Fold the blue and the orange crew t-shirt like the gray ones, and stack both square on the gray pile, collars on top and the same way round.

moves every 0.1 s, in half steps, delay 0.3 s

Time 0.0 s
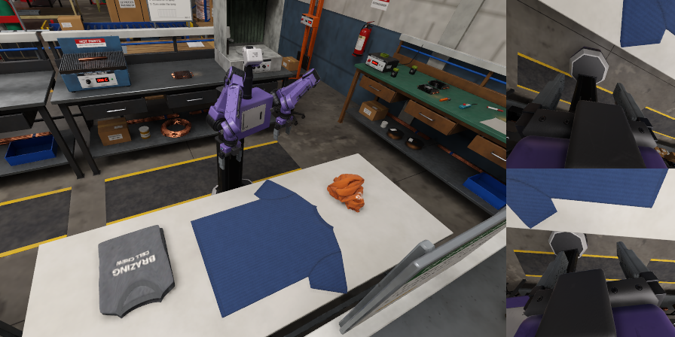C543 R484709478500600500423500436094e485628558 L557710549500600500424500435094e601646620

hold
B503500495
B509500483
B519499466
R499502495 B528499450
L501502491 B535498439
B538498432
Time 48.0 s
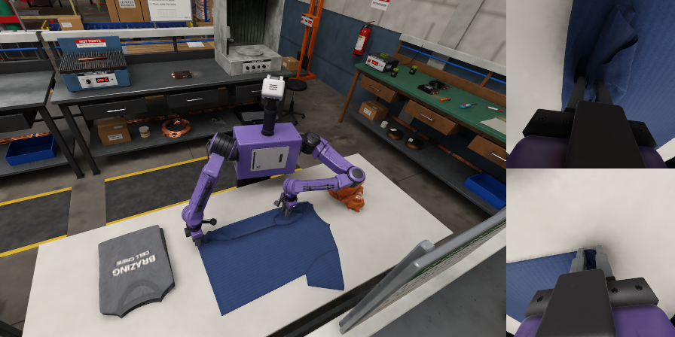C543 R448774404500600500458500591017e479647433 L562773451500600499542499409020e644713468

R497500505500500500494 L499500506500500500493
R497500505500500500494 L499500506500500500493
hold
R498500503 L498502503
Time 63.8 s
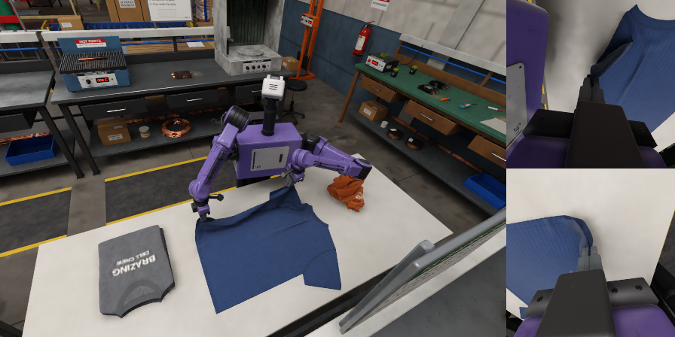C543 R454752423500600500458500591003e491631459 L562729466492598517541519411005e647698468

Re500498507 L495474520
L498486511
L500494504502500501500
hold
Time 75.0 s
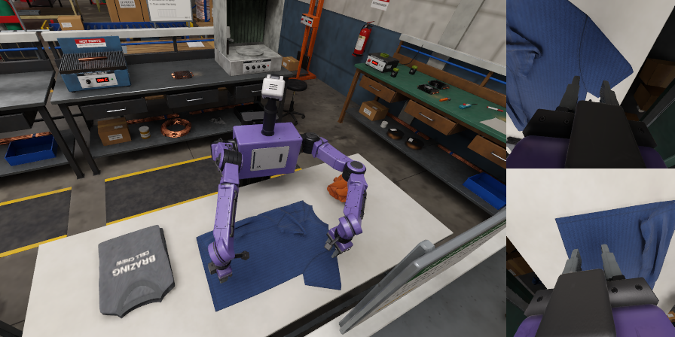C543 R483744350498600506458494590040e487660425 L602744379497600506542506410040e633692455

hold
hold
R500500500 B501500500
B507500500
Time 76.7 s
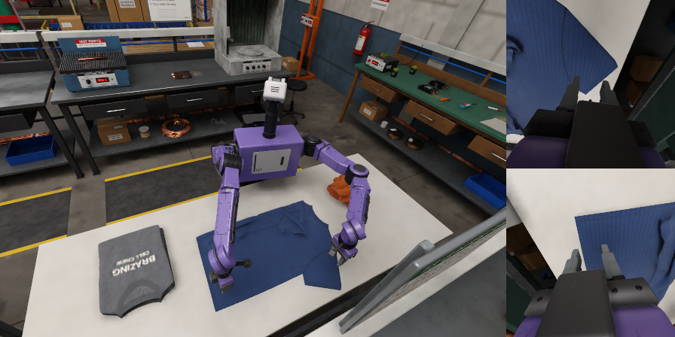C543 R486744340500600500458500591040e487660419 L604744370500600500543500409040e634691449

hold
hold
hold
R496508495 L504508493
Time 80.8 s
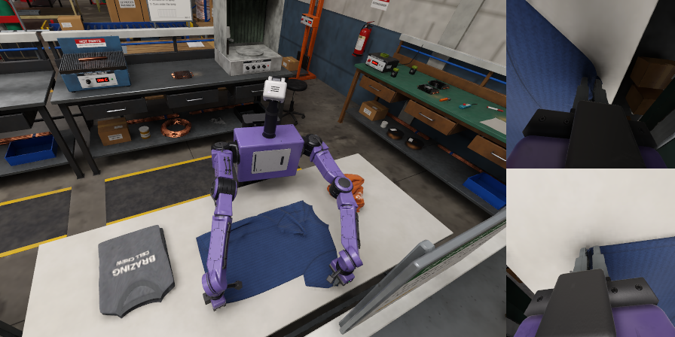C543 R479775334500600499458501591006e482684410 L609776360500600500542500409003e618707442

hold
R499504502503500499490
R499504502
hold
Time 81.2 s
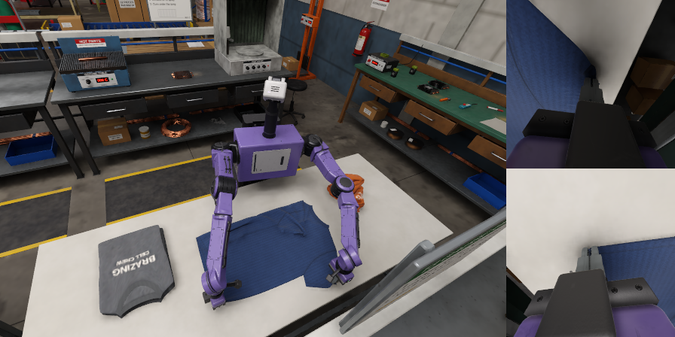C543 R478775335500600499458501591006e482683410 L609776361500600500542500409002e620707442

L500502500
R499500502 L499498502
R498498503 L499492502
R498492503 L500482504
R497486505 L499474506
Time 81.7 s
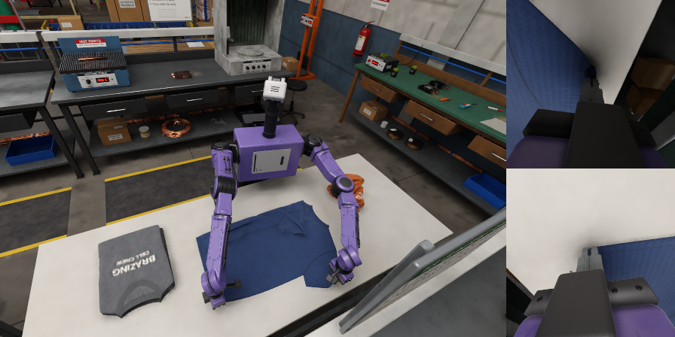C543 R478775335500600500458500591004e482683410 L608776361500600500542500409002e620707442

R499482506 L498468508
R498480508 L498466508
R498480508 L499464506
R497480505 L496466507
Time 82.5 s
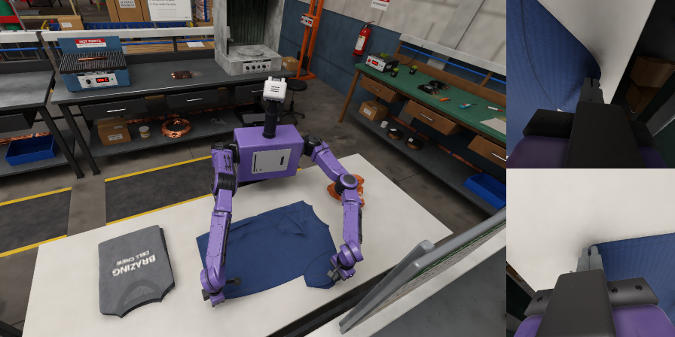C543 R478772336500600500458500591004e482678411 L608768362500600500542500409002e624703444

hold
hold
hold
R499498502498500499500 L497492505
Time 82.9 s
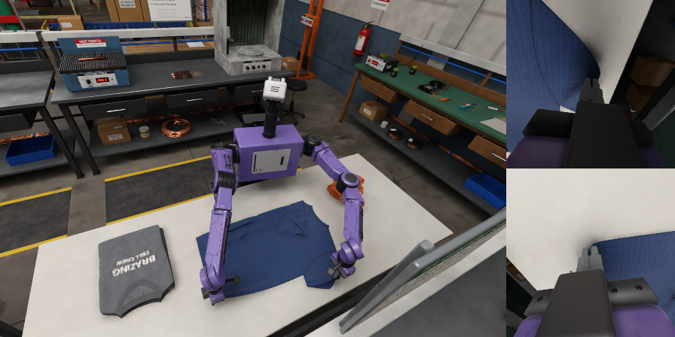C543 R477770337500600500458500591004e482677411 L608765363500600500542500409002e625702444

R498496503 L494482513498500499500
R497492505494500499500 L490468524497498498500
R498490508492500498500 L485458536495498497500
R497488510490500497500 L481452542495498497500e550482530
R495488511490500497500 L479450546495500497500e547486531
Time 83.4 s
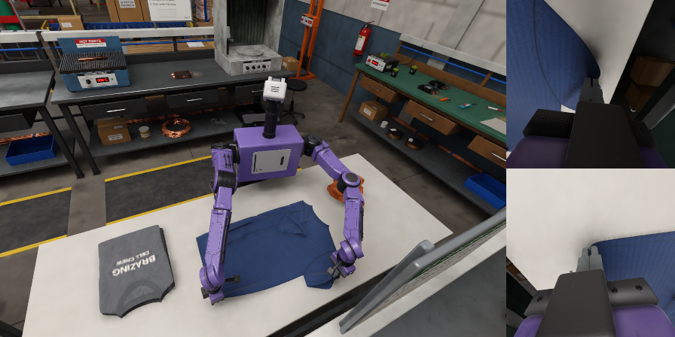C543 R477769337501600499458501591004e482676412 L607764363500600500542500409002e626701445

R494490510492500498500 L478452548497500498500e542488530
R494490510492498498500 L479452546495500497500e539482528
R493490512492498498500 L478454548
R493490512490500497500 L478454548494500499500
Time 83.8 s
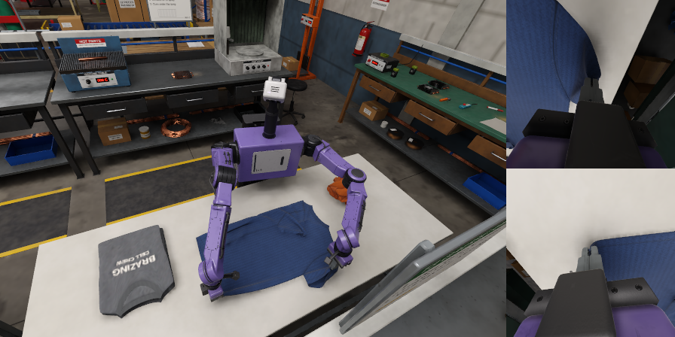C543 R477768338502600494458506591004e482671413 L604757370502600496542496409002e633698449

R493490512490500497500 L477456549494500499500
R493492512490500494500 L477456549494500499500
R493490512490500494500 L476458551495500497500
R492492514488500493500 L475458553493500496500
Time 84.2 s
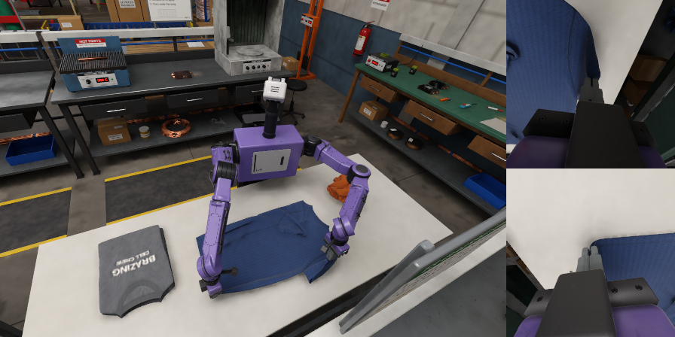C543 R476766340504599490458511590004e482666415 L601750377503600494542493410002e639696453

R492490514485500493500 L474456554493500496500
R492490516485500493500 L474456554493500496500
R492490516485500493500 L476456555493500496500
R492492516485500493500 L475458557493500496500
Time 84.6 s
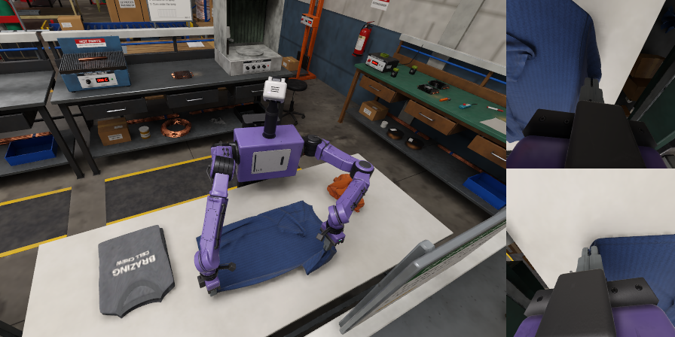C543 R474765342508598483458518589004e479660418 L597743385505599489542488410002e645692458

R491494515485500493500 L475464557492500498500
R490494517485500493500 L473470556492500498500
R491494515484500492500 L473480556490500497500
R491496515484500492500 L474488554490500494500
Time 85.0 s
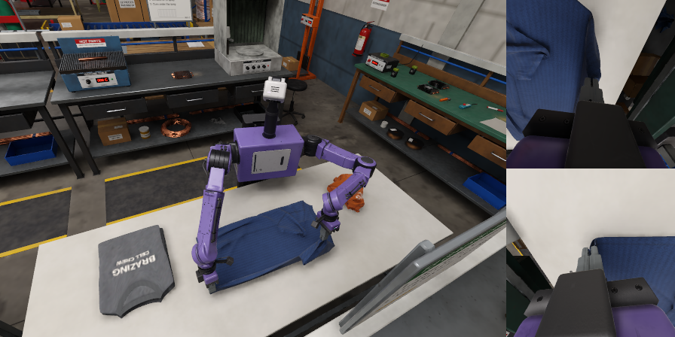C543 R473764344511597476459526587004e476656420 L593737393507599485542484411002e647689461

R491500515482500491500 L476498555488500493500e512504514
R491500515482500491500 L476506555488500493500
R492502516482500491500 L474516554485500493500
R492504516480500490500 L475522553485500493500
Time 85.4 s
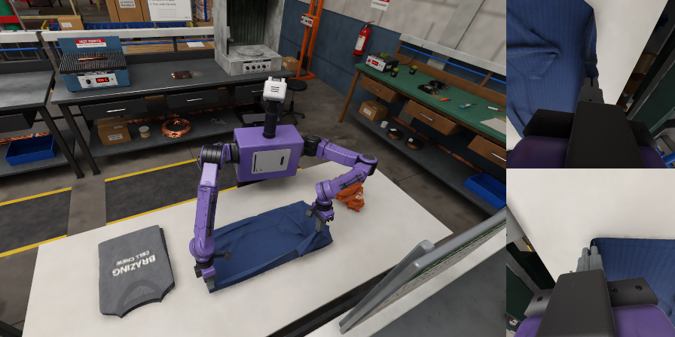C543 R472763347514594468460535585004e470652423 L589734401509598480541478411002e649688464

R492506516480500490500 L475530553485500493500
R492506516480500490500 L475538553485500493500
R491508515480500490500 L475546553485500493500
R493508515480500490500 L476552551485500493500
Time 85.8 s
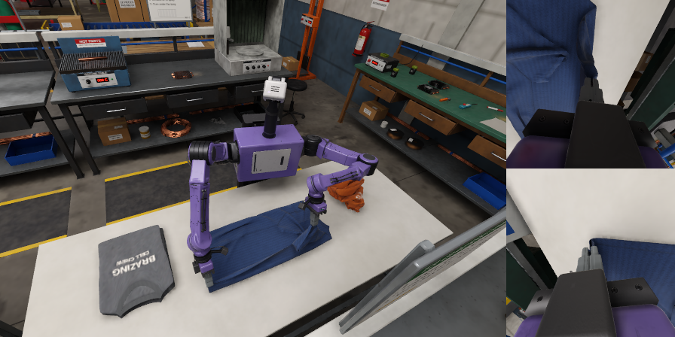C543 R471764349519589459462545581004e460650425 L586736410513595473540470413002e651689466

R494508513484500492500 L479550546485500493500
R497506510485500493500 L483544536489500495500
L490530524
L494516513
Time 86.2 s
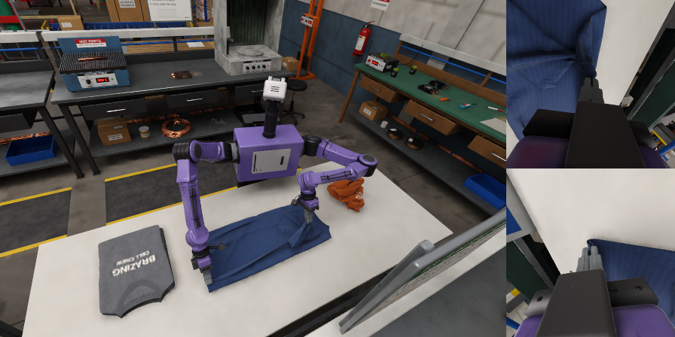C543 R469765352523584451464554576004e445652429 L582743417516592466539462416002e651691466

L499506506498500499500
hold
hold
hold
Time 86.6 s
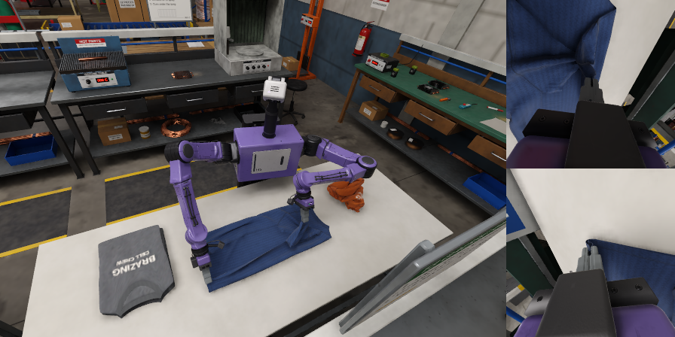C543 R469766353525581447466559573004e437656431 L580747421518591462538458418002e651693466

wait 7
L501500498
R500500496 L500500496 B498500500
R501500494 L502500492 B496500500
R502498489 L502500489 B495500500
R503498488 L504498486 B494500500
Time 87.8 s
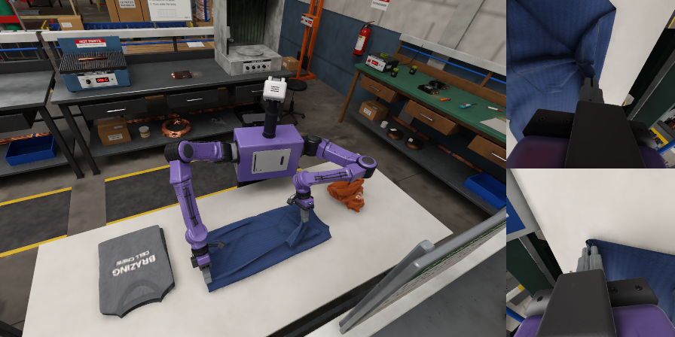C543 R469766353525581447466559573004e436656431 L580748421518591462538458418002e651692465

R504500482 L504500482 B493500500
R506500478 L505500477 B491500500
R506500475 L506500475 B490500500
R505498473 L507498474 B489500500
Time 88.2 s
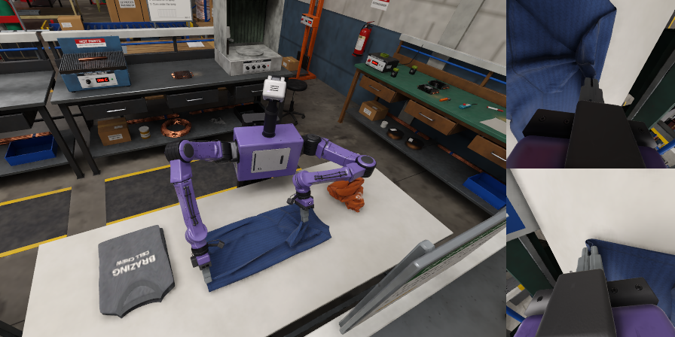C543 R469766353525581447465559573004e437656433 L580748422518591462538458418002e650692468

R506498471 L506498471 B488500500
R508498467 L508498467 B487500500
R508500463 L507500465e494506494 B486500500
R510500461 L508500463e497512493 B485500500
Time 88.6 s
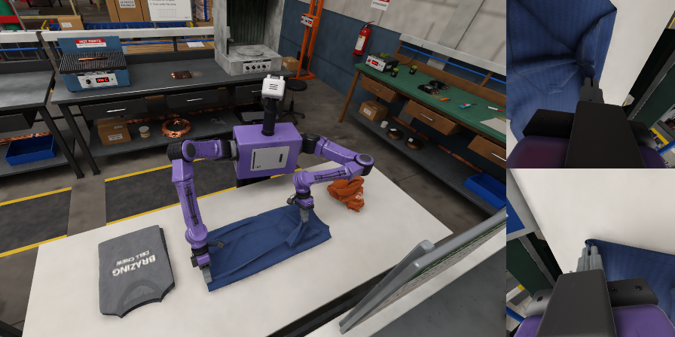C543 R469766353525581447466559573004e438657434 L580748422518591462538458418002e649693471

R511498460 L508500460e494508494 B485500500
R511498460 L509498459e495506492 B484500500
R509500459 L510502457 B483500500
R509500454 L511500455 B483500500
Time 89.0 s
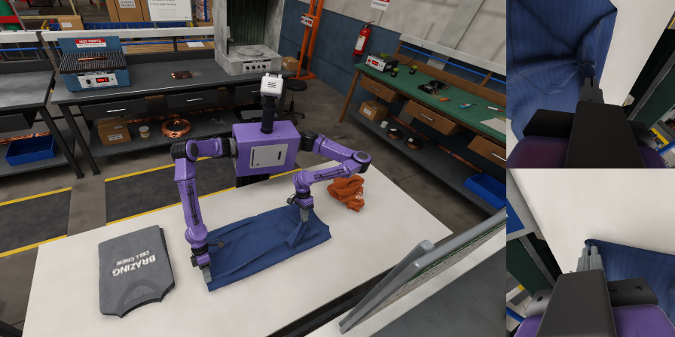C543 R469766354525581447466559573004e441658437 L580748422518591462538458418002e647693476

R511498455 L511498455 B483500500
R512500453e541520478 L512498453 B483500500
R512500453 L512500453 B482500500
R510500452 L510500452 B482500500
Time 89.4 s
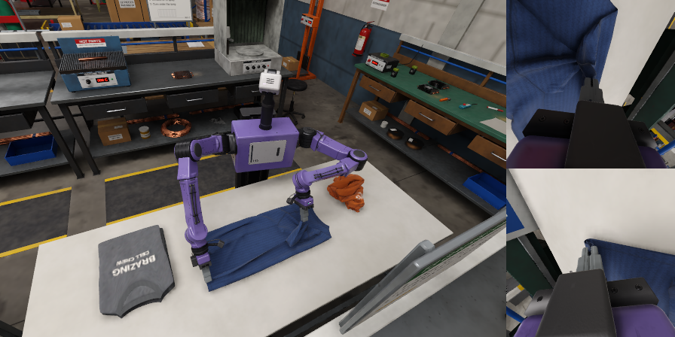C543 R469766354525581447465559573004e444660440 L580748422518591462538458418002e645694481

R510498452 L510498452 B482500500
R509498454 L509498454 B483500500
R511500455 L511500455 B483500500
R511500455 L511500455 B483500500
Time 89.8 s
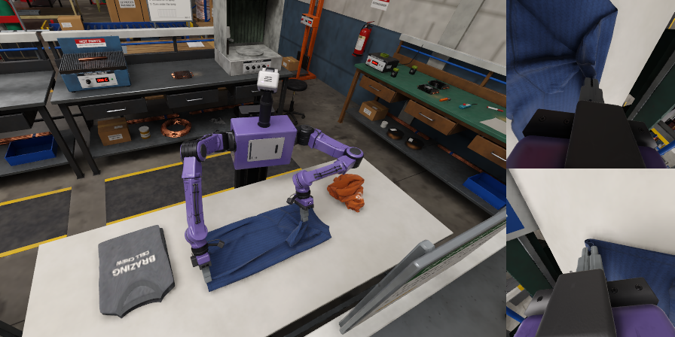C543 R469766354525581447465559573004e448663443 L580748422518591462538458418002e642695487

R510500457 L511500455 B484500501
R509498459 L511498460 B485500501
R511498460 L508500460 B486500500
R510500461 L510500461 B486500500
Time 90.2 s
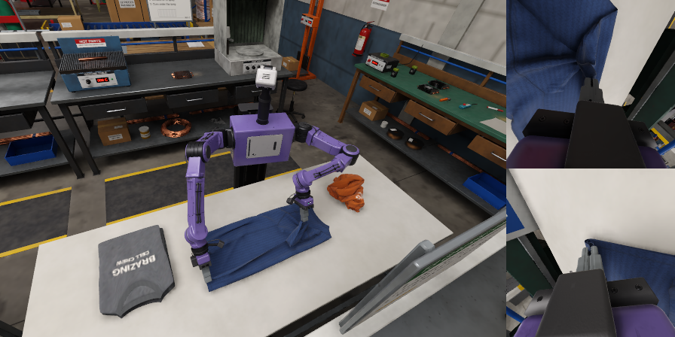C543 R469766354525581447466559573004e452667447 L580748422518591462538458418002e638695492

R508500463 L507500465 B487500500
R508498467 L508498467 B488500500
R507498469 L506498471 B489500500
R507500474 L508500472 B490500500
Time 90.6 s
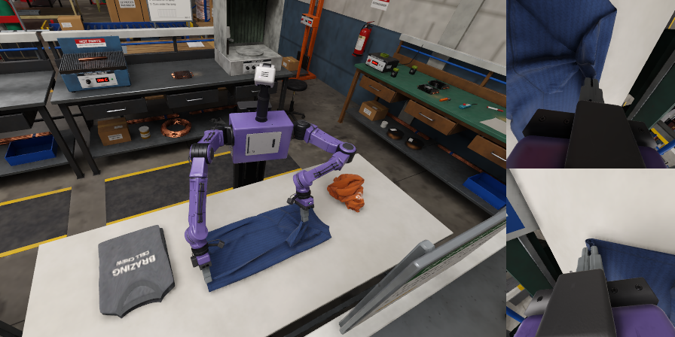C543 R469766353525581447465559573004e455672451 L580748422518591462538458418002e635695496

R506500475 L506500475 B491500500
R505502480 L505500480 B493500500
R504500482 L504500482 B494500500
R504500486 L504500486 B495500500
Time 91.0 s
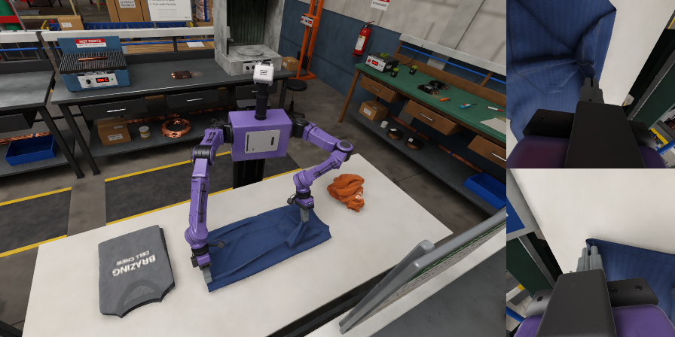C543 R469765353525581447465559573004e456677454 L580747422518591462538458418002e633695499

R503498488 L503500488 B496500500
hold
R500500496
hold
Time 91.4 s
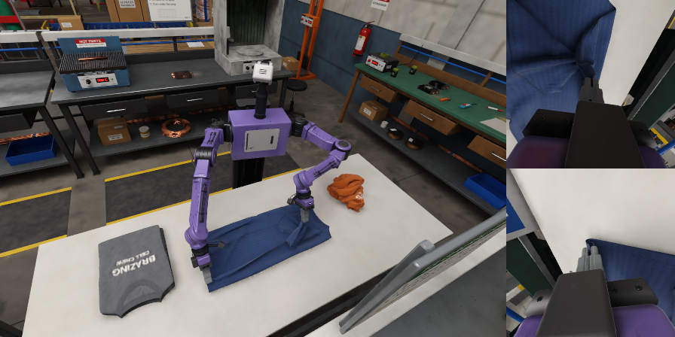C543 R469766353525581447465559573004e457680455 L580748421518591462538458418002e631695500

hold
hold
hold
hold
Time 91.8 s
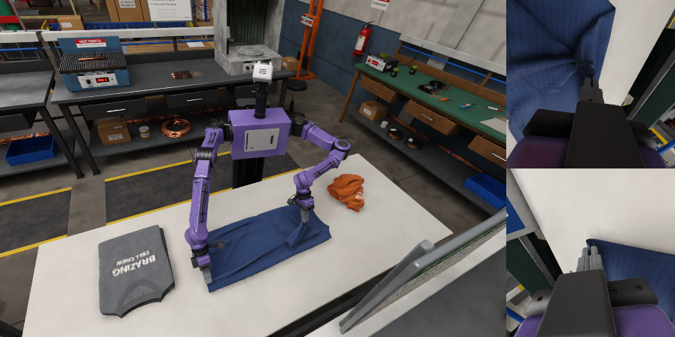C543 R469766352525581447465559573004e458682456 L580747421518591462538458418002e630695501

R499500502498500499500 L498504508497500498500
R498502503497500498500 L493510515492500498500
R495502509493500496500 L490520529487500494500
R493502512490500494500 L486526538484500492500
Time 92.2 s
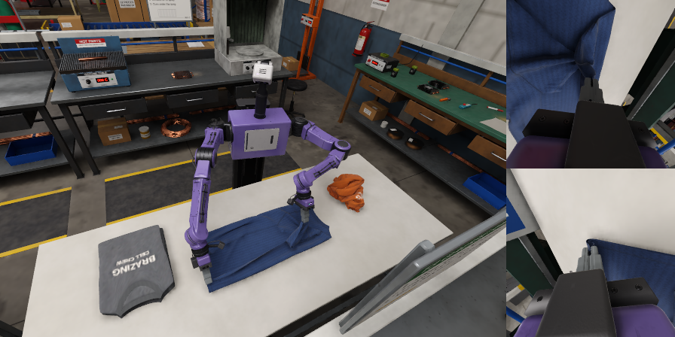C543 R469766352525581447465559573004e458682455 L580747421518591462538458418002e630695501

R492504514487502494500 L482530545482500491500
R492506514487502494500 L481532547480500490500
R492506514487502494500 L481534547479500492500
R493506515488500493500 L482536545479500492500
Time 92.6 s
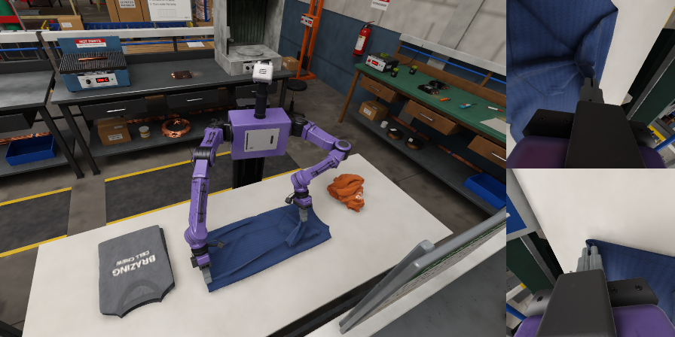C543 R469766353526579444466561571004e455680456 L579750424520588457537452420002e632696502

R493504515488500493500 L482538545480500490500
R493504515490500494500 L480538544482500491500
R493506515490500497500 L480538544482500491500
R493508515492500498500 L481538542482500491500
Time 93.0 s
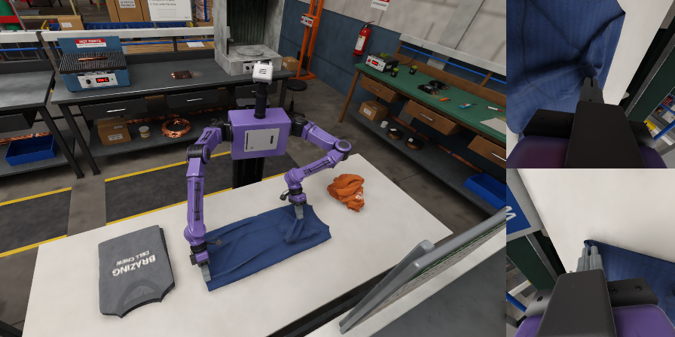C543 R467767355528574439469567567004e448678457 L576755431524582448535442426002e634697504

R493510515492500498500 L483540543482500491500e491520492
R493508515493500496500 L484540542482500491500
R492508514493500496500 L485536536485500493500
R494504510 L487528529487500494500
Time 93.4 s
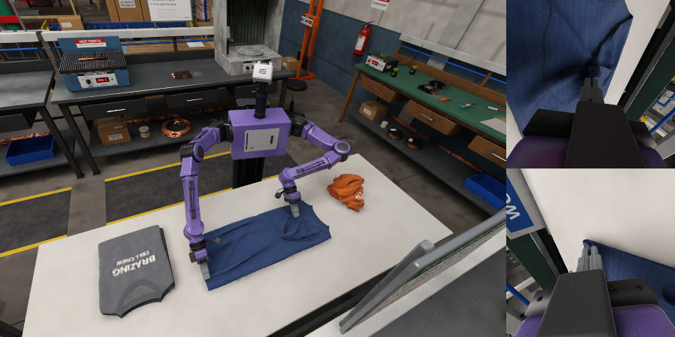C543 R466768357530570435471571564004e441679459 L573761438528575440532434432002e633699503

L491518518
R498502503
hold
hold
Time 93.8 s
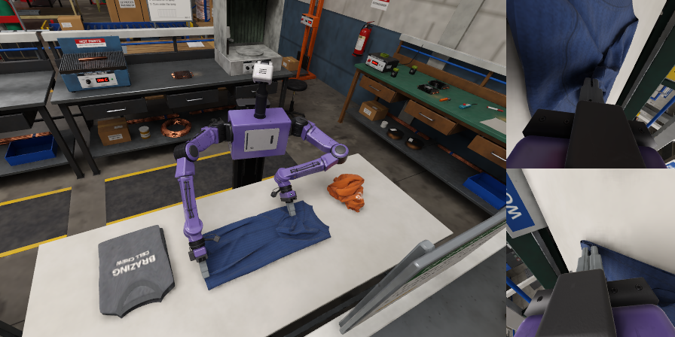C543 R465769359531568433472574561004e434681461 L571766443531568434529427438002e631702501

hold
hold
hold
hold
hold
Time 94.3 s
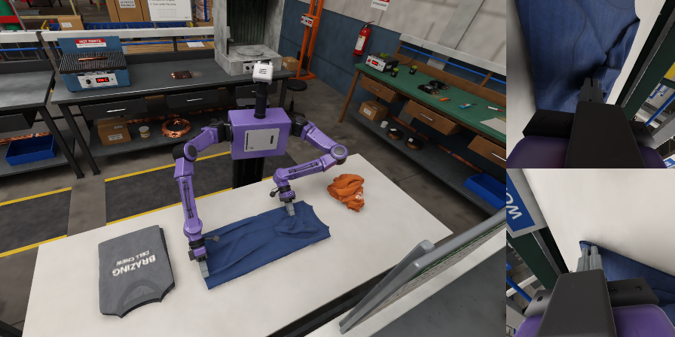C543 R465770360531567433472574561004e433681461 L570768445531567433528426439002e630703501

R499498502500500500510 L501498503500500500511
R498498503500500500516 L501498503500500500518
R498496503 L500496504
R498496503500500500507 L498496503500500500507
R498496503 L498496503
R498496503500500500507 L498498503500500500507
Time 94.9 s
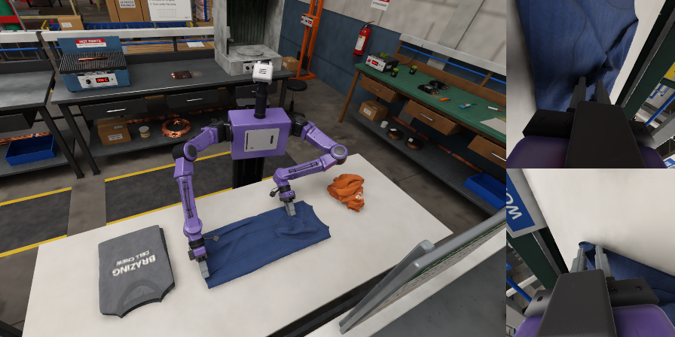C543 R465770360531567433472574561020e433681462 L570768445531567433528426439020e630703501

R497496505 L498498503
L499498506
R500498504
R500496504 L499496506
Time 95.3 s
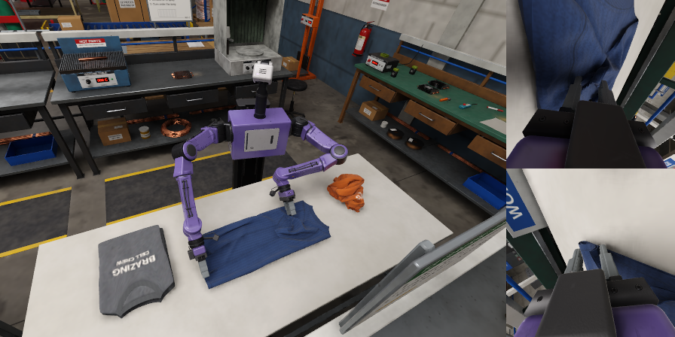C543 R465769361531567433472574561034e432681462 L570767445531567433528426439034e630702501

R497488512503500502500 L493486515503500502500
R491474523507498504503 L489474526510502503503
R483458539514498508500 L483458539515502507500
R477446554519496511500 L481446542521504508500
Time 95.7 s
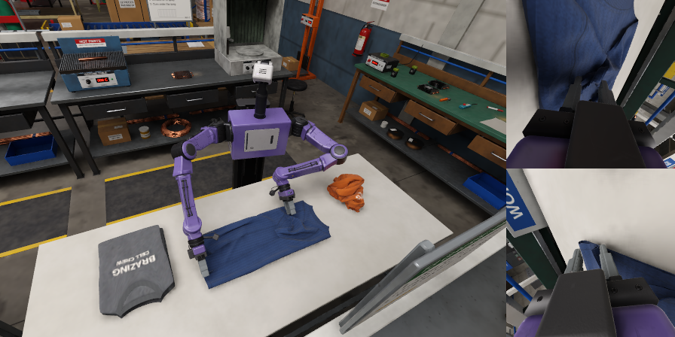C543 R464769361531567433472574561034e432680462 L570767446531567433528426439034e630702501

R474440559523490516500 L485442533524508507500
R473440561523482521500 L490444520527512505500
R475444560523478523500 L496448507528514503500
R480446560524476526500 L496450502528516503500
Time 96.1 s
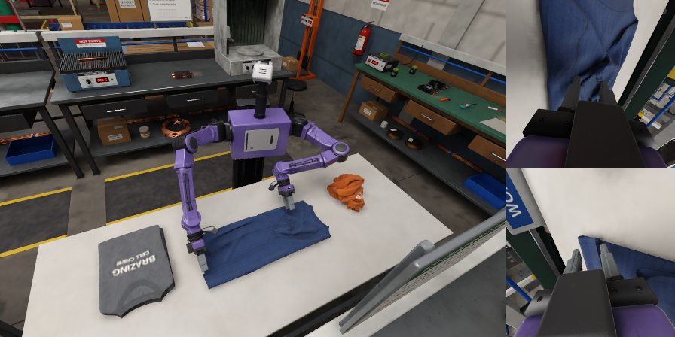C543 R462763367529573438468569565037e434671464 L567760451528573438530432433037e631699501

R485450559524474526500 L494452499527516502500
R490450559524474526500 L494454499527518502500e508486510
R494454560524472526500 L493458496527518502500
R498456557524472526503 L493460496528518503503
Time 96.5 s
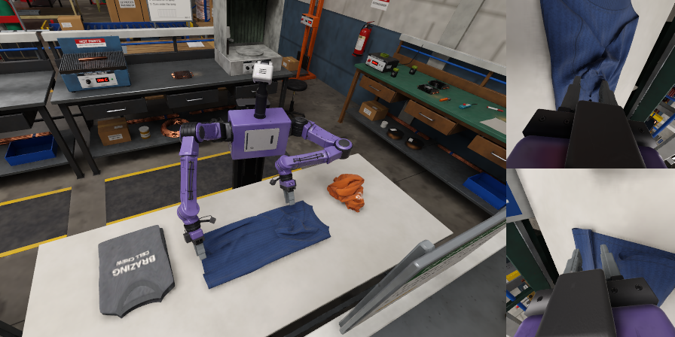C543 R459754376526583450453556568037e443657468 L566752453522582447526443422037e634695504

R503462556524472526500 L491464495528518503500
R507464554524474526500 L489468495528518503500
R512470554524474526500 L487474494528518503500
R515474552524474526500 L487478494527516502500
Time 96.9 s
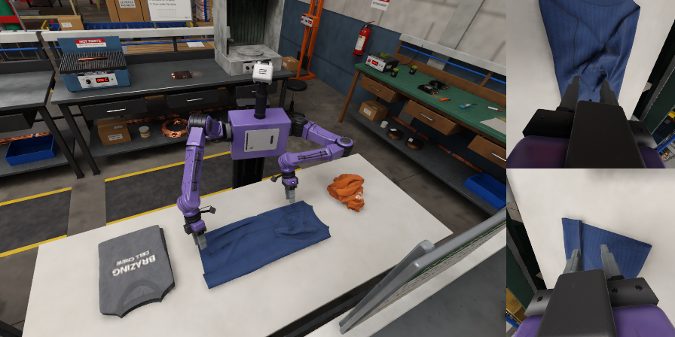C543 R458747385521591464437541566040e451649472 L565746452517589458519455413040e635692505

R516482543521476522500 L489484495523514500500
R515486533517482518500 L490490497518512501500
R509492520512488512500 L494496499513508501500
R505496510
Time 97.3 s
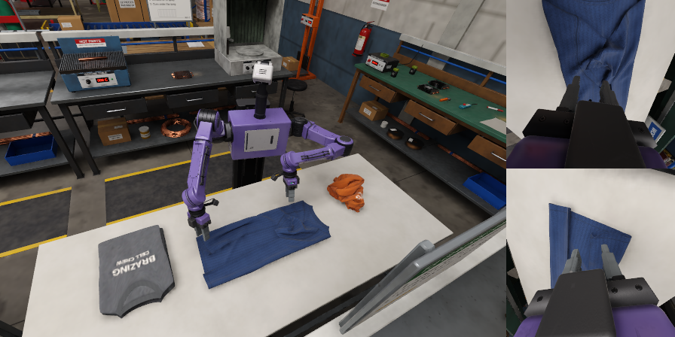C543 R460743393512597477424524560040e460644475 L564742452512595470511469406040e633690504

hold
hold
hold
hold
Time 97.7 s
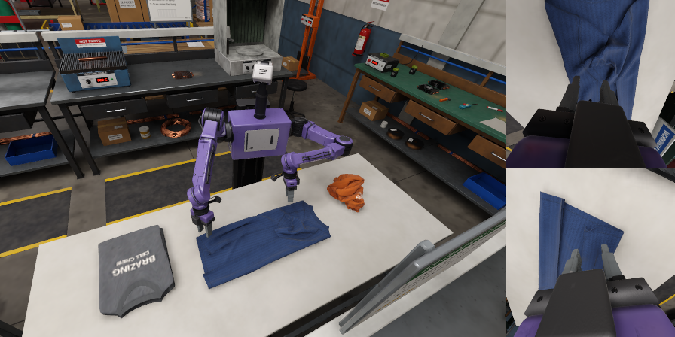C543 R461741396507598484419515556040e465643476 L563741451511597477507476403040e632689502

B500500494
B500500483
B500500470
R495500501 L496498500 B500500459
B500500448
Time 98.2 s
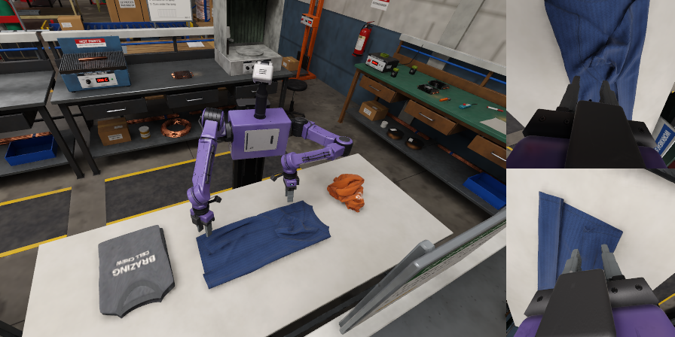C543 R460741397507599484419515557040e465643476 L562741451510597477506476403040e631689502

R496500502 B500500439
L498500499 B500500431
R499500502 L498500499 B500500426
L497500501 B500500421
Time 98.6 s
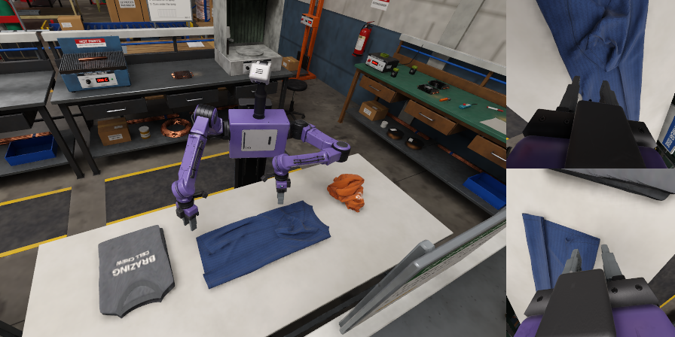C543 R440741405505599483427515567040e456643483 L548741446507597476493476403040e625689490

R497500501 B500500419
B500500419
R499500502 B500500421
B500500425
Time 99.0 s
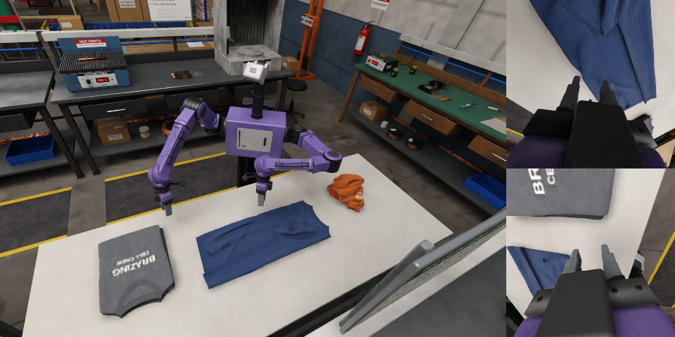C543 R408741426501599483443515581040e441643497 L522741442502597475473476407040e608689469

B500500430
B500500438
B500500447
R503498499 B500500457
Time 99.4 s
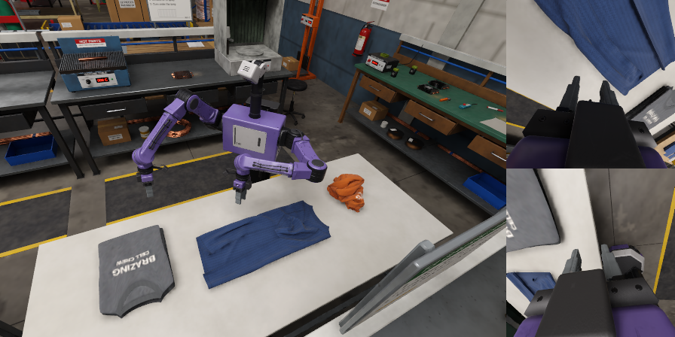C543 R381741454497598483463515592040e429643517 L496741444496597475452476415040e585689450

R504498498 L503500499 B500500468
L504500498 B500500480
B501500492
R503500495 L504500498 B510500499
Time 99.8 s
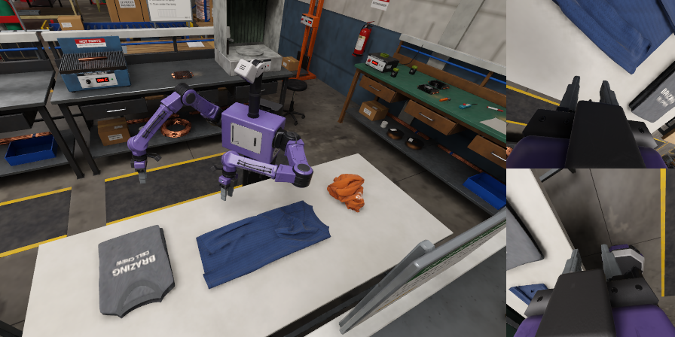C543 R367741476495598483477515596040e424643531 L480741449493597476441476423040e567689441

B525500501
B541500501
B551500500
B556500500
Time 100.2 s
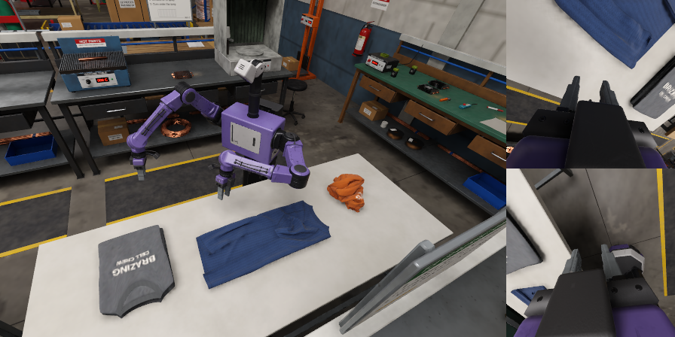C543 R365740478494598483479515597040e423643534 L477740448492597475439476425040e562689438

L499502497500500500500 B554500500
B545500500
L504496505 B531500499
B514500499
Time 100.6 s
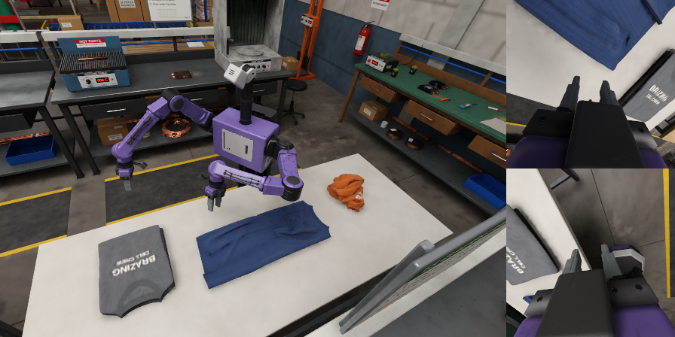C543 R354742457494599484479515597040e413643516 L465741428492597476439476425040e552689421

hold
hold
hold
hold
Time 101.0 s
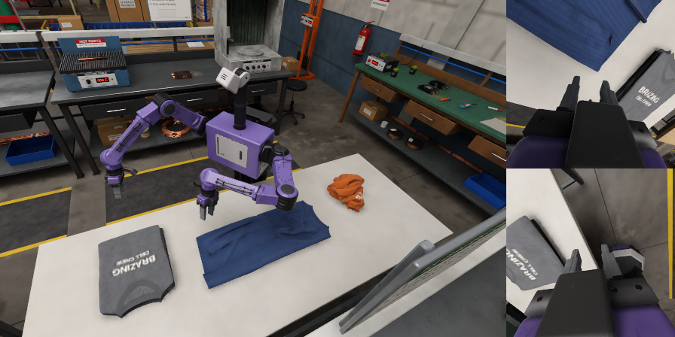C543 R348742448495599484479514597040e406643504 L460742418492597476439476425040e545689409

hold
hold
R501498503
hold
